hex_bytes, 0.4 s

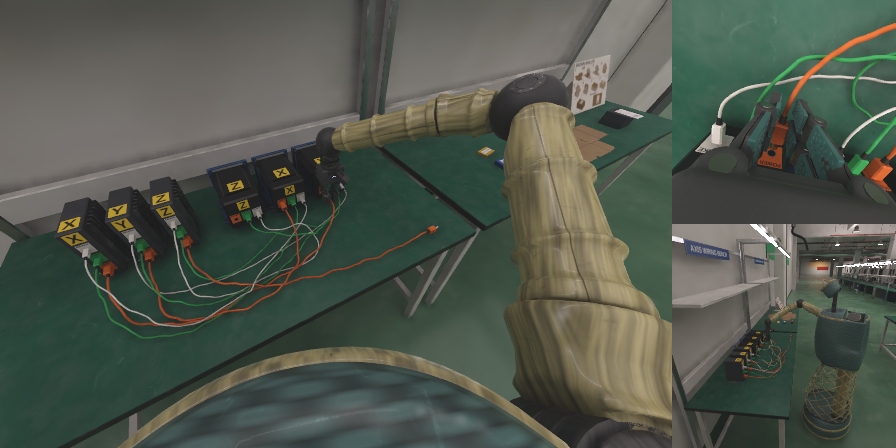R -23 609 708, -1 100 2, -88 0 -47, 18. Base. Head -8 47. Camera 678, 0 73 68, 100 0 0

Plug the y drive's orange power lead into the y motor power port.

7E37FF807800800800FFD800800800800800
